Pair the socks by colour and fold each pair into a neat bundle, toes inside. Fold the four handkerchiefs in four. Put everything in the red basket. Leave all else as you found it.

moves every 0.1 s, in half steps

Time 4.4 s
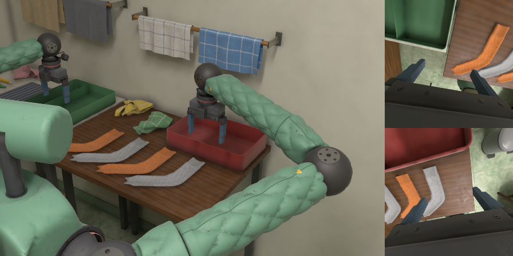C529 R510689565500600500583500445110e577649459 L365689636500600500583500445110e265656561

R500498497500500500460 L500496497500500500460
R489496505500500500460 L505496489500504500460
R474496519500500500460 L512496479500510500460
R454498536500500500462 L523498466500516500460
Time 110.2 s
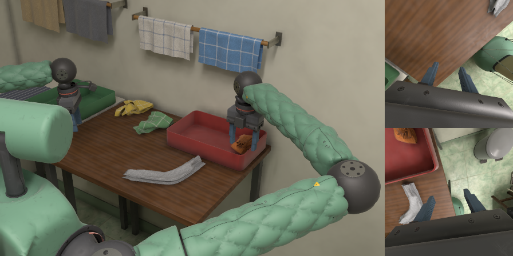C529 R540692557500600500583500445069e585645438 L394697594511599500500500400050e267657563

L575520451500506483500
L580524447499506478500e532486524
L579526448499506478500
L575524451498506477500
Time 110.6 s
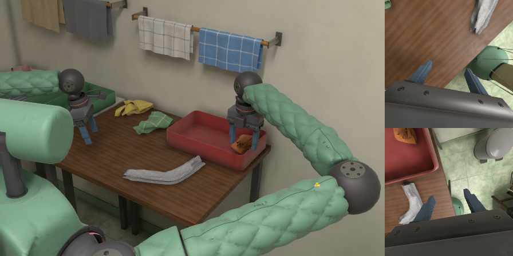C529 R540692557500600500583500445069e585646439 L411703584525597499496500400080e272655567

L574526452498506477500
L569528455501506477500
L566528458501506477500e532498524
L562528460499506478500e532496524
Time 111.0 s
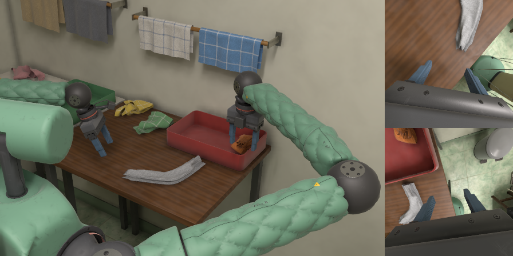C529 R540692557500600500583500445069e585645439 L425709575539592497492500400080e278655571

L562528460498506480500e539496526
L562532463497506482500
L560532467498504484500
L555532470499504486500
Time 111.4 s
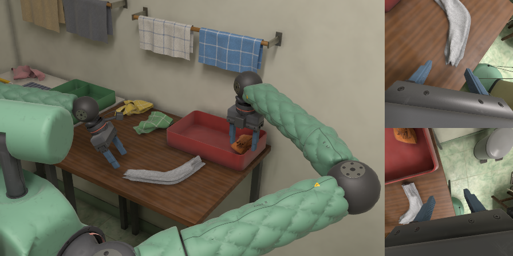C529 R540692557500600500583500445069e585645439 L438716568550586494488500401080e285655577

L544532476499506486500
L528534484500504490500
L514532492500502493500
L506528495e520508510
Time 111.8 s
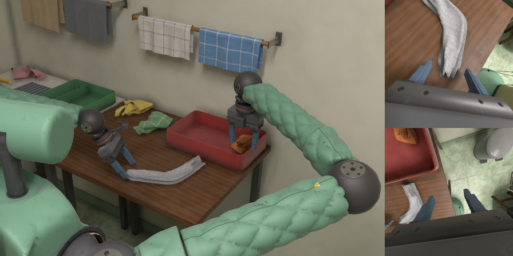C529 R540692557500600500583500445069e585645439 L445724565556582492486500401080e290658580

L502520496
L502510496
hold
hold
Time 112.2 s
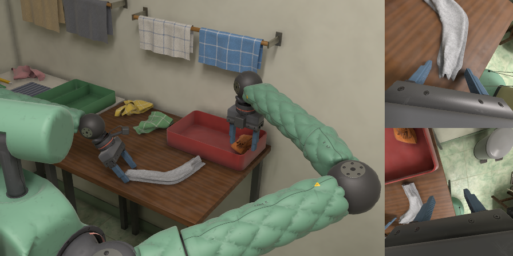C529 R540692557500600500583500445069e585645439 L445727564557582492485500401080e290658581

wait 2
L500498497
L500500497
L500502497
hold
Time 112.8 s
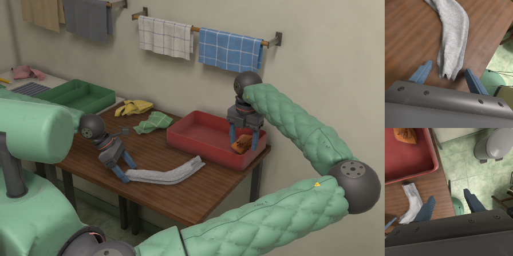C529 R540692557500600500583500445069e585645439 L445727564557582492485500401080e290659581

L500500497
L500500497
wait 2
L500500497501500502493
hold
L500500497501500502493
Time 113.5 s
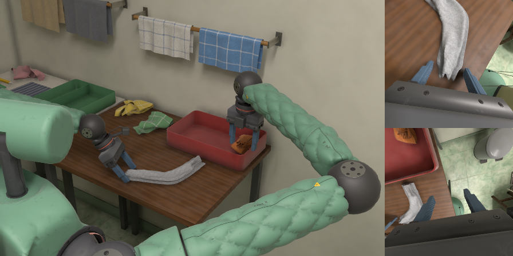C529 R540692557500600500583500445069e585645439 L445727564557582492485500401073e291659581

L502500499500500500493
hold
L500500497500500500493
hold
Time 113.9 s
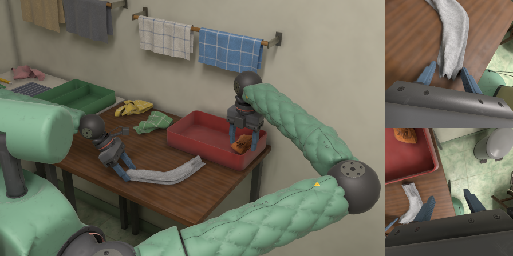C529 R540692557500600500583500445069e585645439 L445727565557582492485500401060e291659581

L500500497500500500493
hold
L500500497500500500493
hold
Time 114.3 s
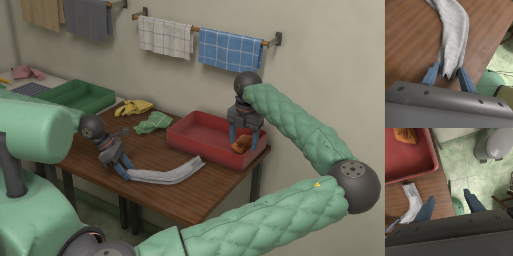C529 R540692557500600500583500445069e585645439 L445727565557582492485500401047e290659581

L500500497501500502493
hold
L500500497500500500493
hold
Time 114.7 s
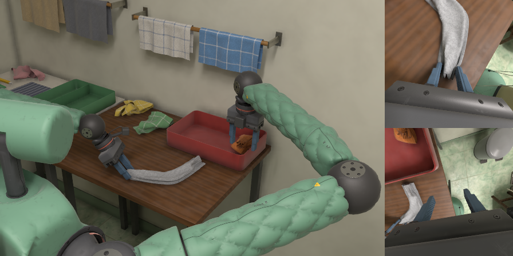C529 R540692557500600500583500445069e585645439 L445727564557582492485500401033e290659581

L502500499500500500493
hold
L502502496501500502493
L501500494
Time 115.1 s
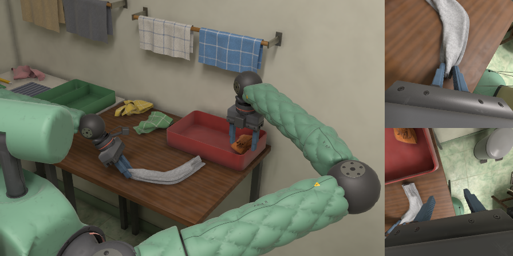C529 R540692557500600500583500445069e585645439 L445727565557582492485500401020e290659581

L502500496500500500493
hold
L502500499500500500495
L502500499
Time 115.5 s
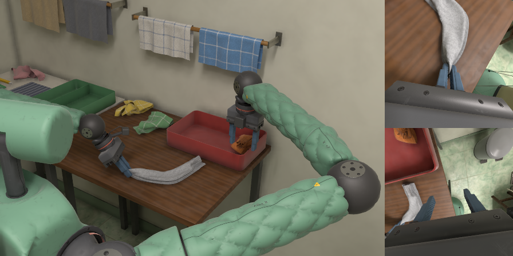C529 R540692557500600500583500445069e585645439 L445727565557582492485500401008e290659581

L500500497500500500497
hold
hold
hold
L500502497500500500497
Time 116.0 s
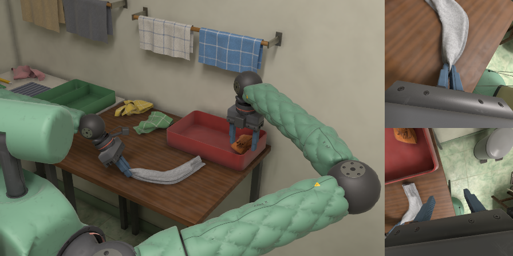C529 R540692557500600500583500445069e585645439 L445727565557582491485500401005e290659581

L500500497500500500504
hold
L500500497501500502500
hold
hold
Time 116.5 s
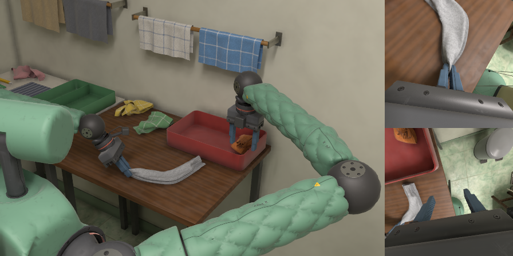C529 R540692557500600500583500445069e585645439 L445727565557582492485500401006e290659581

hold
L502494496501498504500
L503486498501498512500
L506476495503498518500
L508470497505496524500
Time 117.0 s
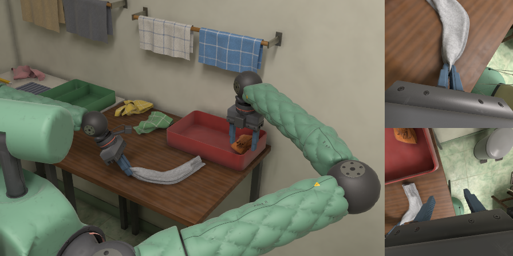C529 R540692557500600500583500445069e585645439 L445725565551586493486500401006e294656582

L509468496504496526500
L512468496503496528500
L514470495503494528500
L513472493502492530500e583442519
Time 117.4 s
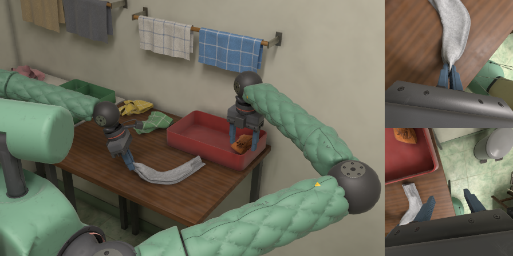C529 R540692557500600500583500445069e585645439 L448720564534594496490500401006e306646586

L515474494502492530500e588438516
L518476494503492532500
L521480495503492532500
L521484495502492530500
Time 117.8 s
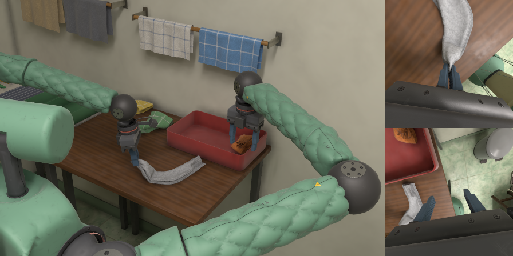C529 R540692557500600500583500445069e585645439 L451715563512599499496500400006e324633588

L519486496501490532500
L520490498499488530500
L522492496499488530500
L522492496499490530500
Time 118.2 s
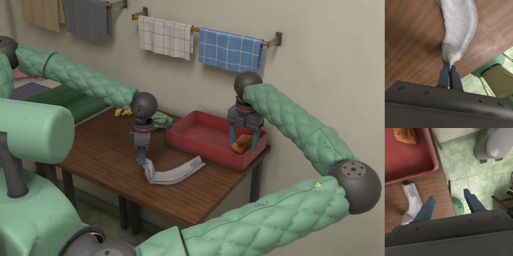C529 R540692557500600500583500445069e585645439 L456713563490600499504500400006e342626589

L522492496499490530500e598478499
L522494499499488530500e598482496
L520498500497488530500e589490497
L520502500497488530500
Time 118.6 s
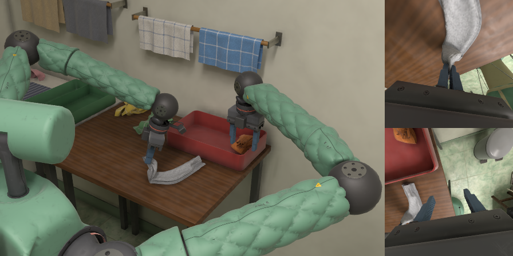C529 R541692557500600500583500445069e585645438 L461713563469595496512500401006e360621588

L520506503496488528500
L520508503496488528500
L517510503496488528500
L517512503497488530500
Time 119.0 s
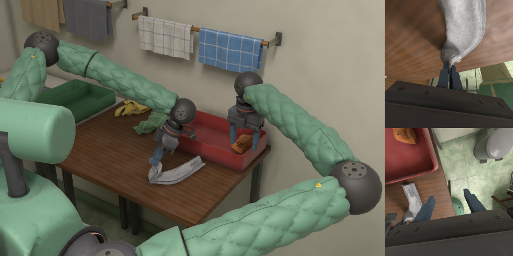C529 R541692557500600500583500445069e585645438 L465715564451587490520500402006e375621587

L517516503494488529500
L515516504493488527500
L512520503491488529500e573538499
L511520505493488527500e569536497
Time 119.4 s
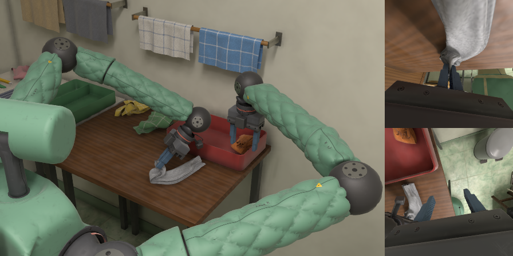C529 R541692557500600500583500445069e585645438 L469719565435574481528500404006e389626587

L508520504494490522500e560536498
L505514504495492516500
L500506500
hold
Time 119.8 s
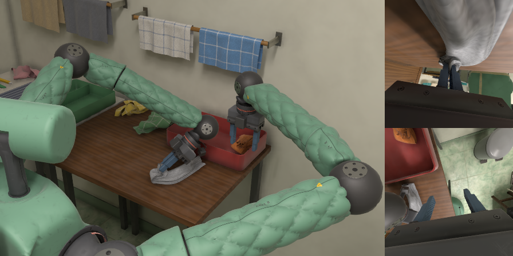C529 R541692557500600500583501445069e585645438 L470722565428564474534500406006e396630586

hold
L497498500500500500500
hold
hold
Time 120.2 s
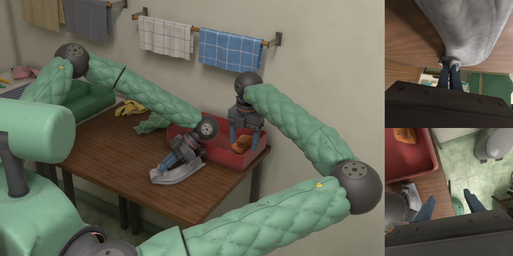C529 R541692557500600501583501445069e585645438 L470722565428564474534500406006e396630586

hold
hold
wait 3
L503498500500500500540
L506498501500500500540
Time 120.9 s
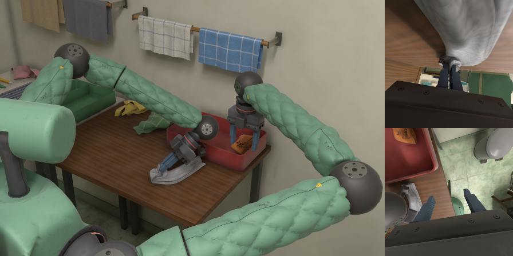C529 R541692557500600501583501445069e585645438 L471722565428564474534500406006e396630586

L507498503500500500540
L506498501500500500539
L503496500
hold
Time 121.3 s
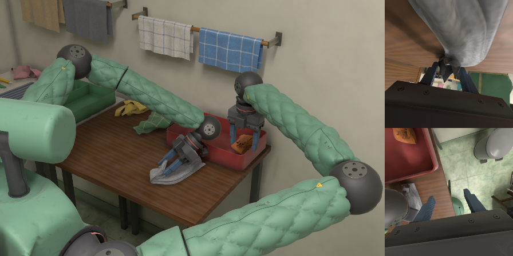C529 R541692557500600500583501445069e585645438 L472722566427564474534500406051e398631586

hold
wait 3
L497498500
L496500501
hold
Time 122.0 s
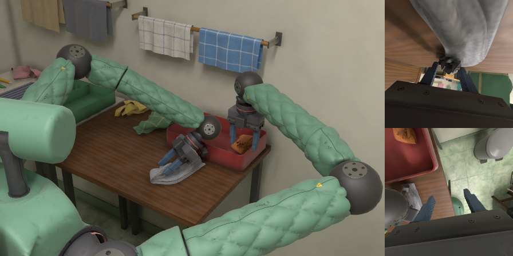C529 R541692557500600501583501445069e585645438 L472722566427564474534500406051e398631586

hold
hold
L497496500
L504488502502500496500
L514470505503500493500
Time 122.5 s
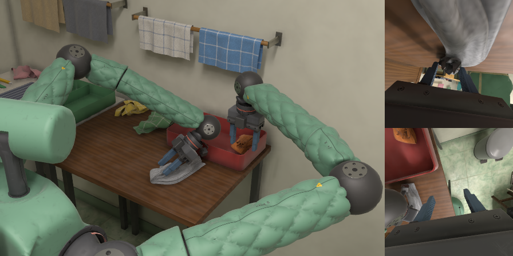C529 R541692557500600500583501445069e585645438 L472722566428565475534500406051e397631586

L517452507505500486500
L514442509508500480500e483472493
L495438511508498474500e456464497
L472442516511498470500
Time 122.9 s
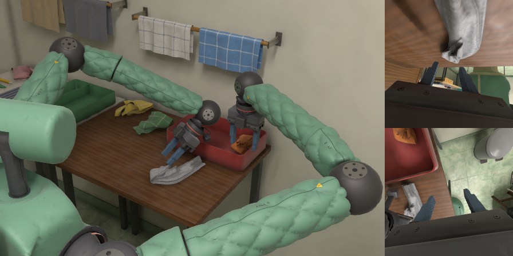C529 R541692557500600501583501445069e585645438 L475711568437574478534500406051e391623585

L445450520511498470500
L429456524512496469500
L419462529511496470500e371486507
L416468531511498470500e366492503
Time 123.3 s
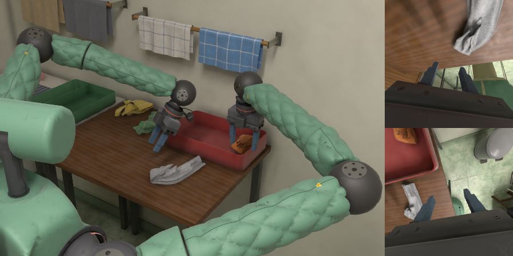C529 R540692557500600501583500445069e585645438 L462702573455588483536500407051e365617586

L418474530512496472500e371504499
L421480527511494477500e383514498
L422484529509492481500e390518495
L424486528508492484500e398520492
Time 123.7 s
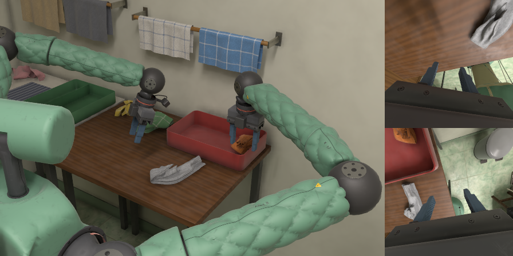C529 R540692557500600501583500445069e585645438 L446698579472595489540501408051e337617584

L424488528508490484500e401524490
L422488529509490486500e402530487
L421488530508490487500e401532483
L422488529508490487500e404538480
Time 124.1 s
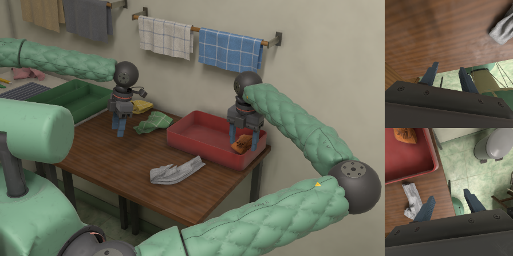C529 R540692557500600500583500445069e585645438 L430696586483598493546502411051e314622580

L419490531508490487500e399544477
L417490533509490486500e401548473
L416492531508490487500e406552469
L417490533508490487500e407558466
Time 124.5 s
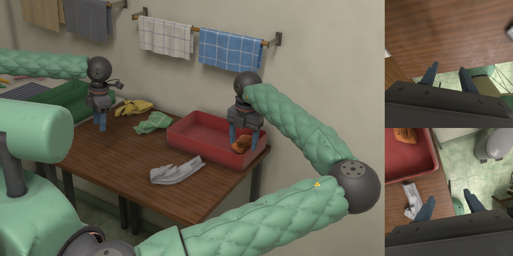C529 R540692557500600500583500445069e585645439 L413695593494600498553501415051e291632573

L416494534508490487500e410564464
L417494535509492486500e414578463
L422494532508492487500e424584466
L439496525506494491500
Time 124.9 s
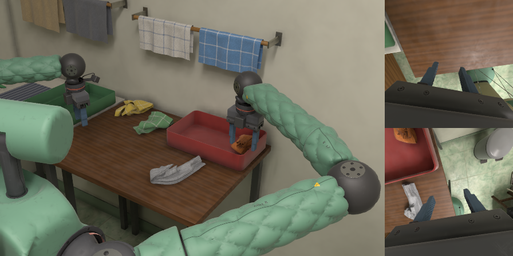C529 R540692557500600500583500445069e585646438 L395694600505600504558500418051e271649565

L462496515504494495500
L484496505
hold
hold
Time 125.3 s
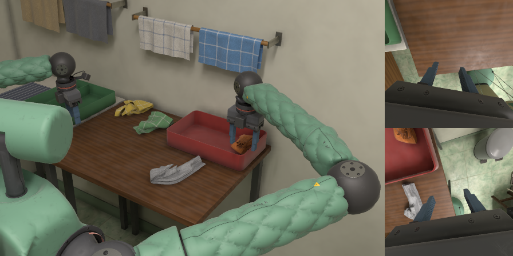C529 R540692557500600500583500445069e585645438 L390694602507600505560500420051e267654562

hold
hold
hold
L504496495
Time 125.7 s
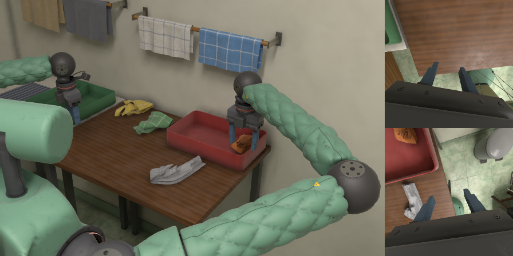C529 R540692557500600500583500445069e585645439 L390694602507600505560500420051e266654562

hold
hold
hold
hold
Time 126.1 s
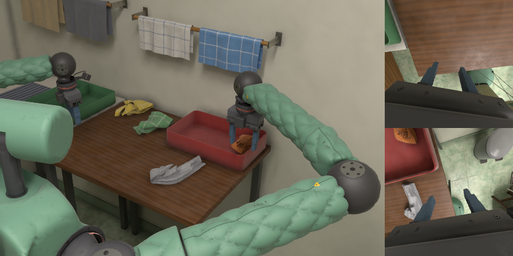C529 R540692557500600500583500445069e585645438 L390694602507600505560500420051e267654562

R481500508500500500510
R462504523498502501500
R438512540497502502500
R426518548497502502500e467502583
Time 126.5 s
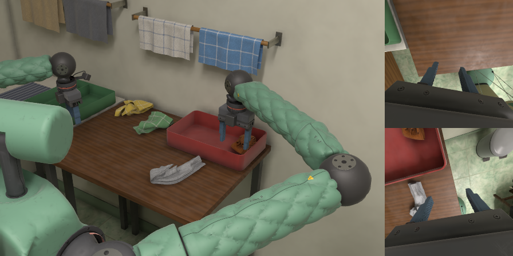C529 R531694563499600499583500444079e582646446 L390694602507600505560500420051e267654562

R420526550497502502500e463504586
R427530546497504502500e464510580
R433536544495504504500
R439538542495504504500
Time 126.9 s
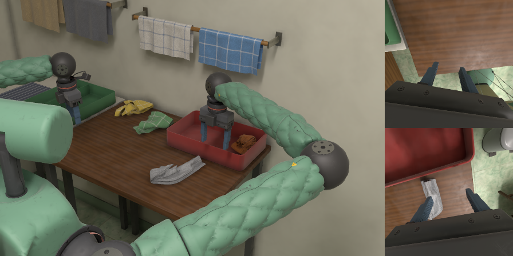C529 R516701574497600495581500442079e575646461 L390694602507600505560500420051e267654562

R443540541498504504500
R444546538498504504500
R448554537496504505500
R455560537495506504500e464534563
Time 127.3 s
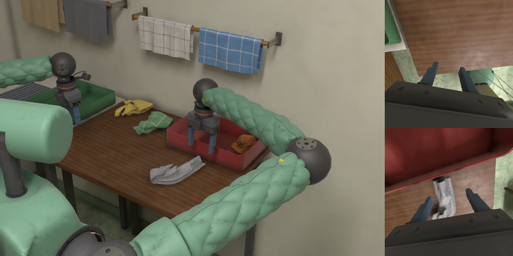C529 R505712582494600492579500439079e569652473 L390694602507600505560500420051e267654562

R473560524497504502500e474534546
R487552509500502503500e485534531 L500496497
R498550501500502503500e495536516
R502544499
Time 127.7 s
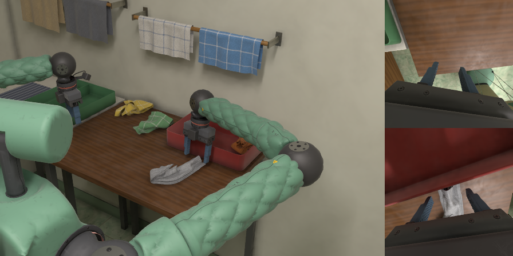C529 R502722585492599491578500438079e567657478 L390694602507600505560500420051e267654562

R502534499
R499522498
R499508498
hold
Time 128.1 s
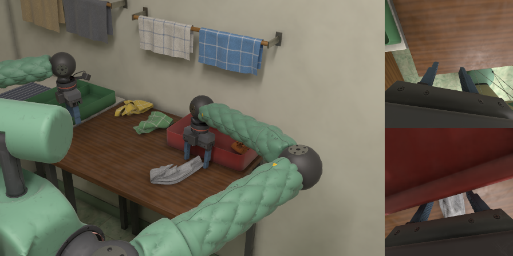C529 R502728585492599491578500438079e567660479 L390694602507600505560500420051e267654562

hold
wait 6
R502500496
R502502496
R500502497
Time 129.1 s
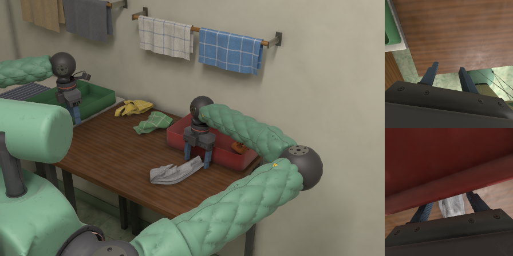C529 R502728585492599491578500438079e567660479 L390694602507600505560500420051e267654562

R499502498
R500502497
R500502497
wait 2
R500502497500500500493
hold
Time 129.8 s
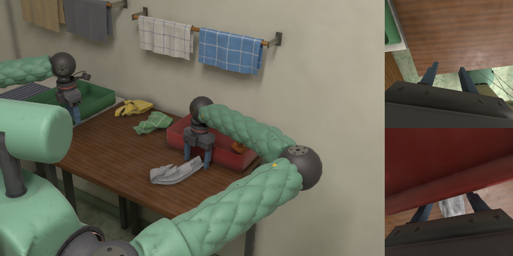C529 R502729585493599491578500438079e567661479 L390694602507600505560500420051e267654562

hold
R500500497
R500500497500500500493
hold
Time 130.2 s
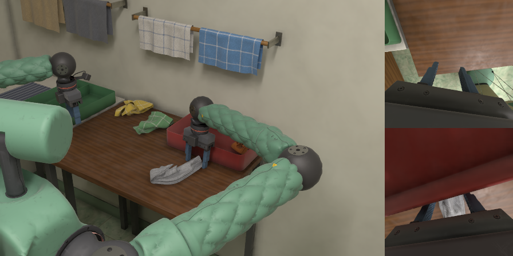C529 R502729585493599491578500438067e567661479 L390694602507600505560500420051e267654562

R500500497500500500493
hold
R500500497500500500493
hold
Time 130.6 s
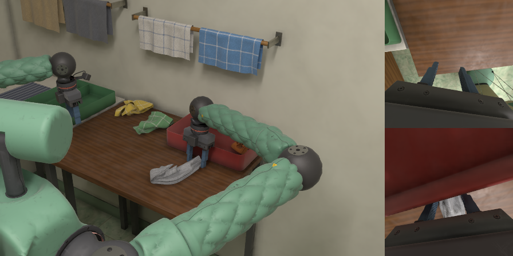C529 R502729585493599491578500438055e567661479 L390694602507600505560500420051e267654562

R502500496500500500493
R502502496
R500502497500500500493
R500500497
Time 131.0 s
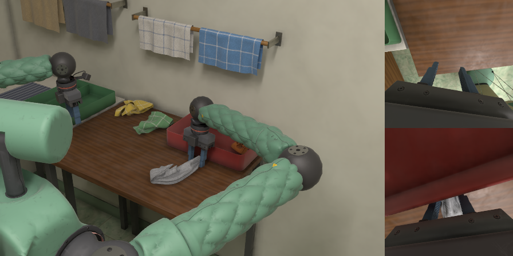C529 R502729585493599491578500438042e567661479 L390694602507600505560500420051e267654562

R500500497500500500493
hold
R500502497500500500493
hold
